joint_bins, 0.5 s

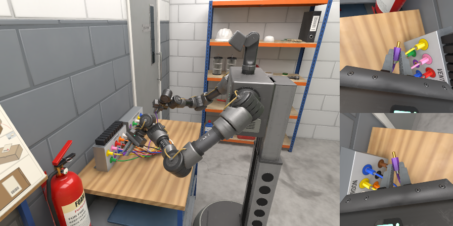R joints 41 26 -47 101 35 -105 68, 636 -309 135, 50 -37 -78, -83 -47 -30, 15. L joints 46 23 -56 98 39 -107 70, 640 253 133, 50 36 -79, 81 -51 29, 15. Torso joints 776. Base. Camera 209 1125 771, 20 -90 -40, -98 -21 0

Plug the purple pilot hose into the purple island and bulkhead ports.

130 94 140 118 106 130 75 0 114 106 169 124 109 139 48 0 128 128 128 128
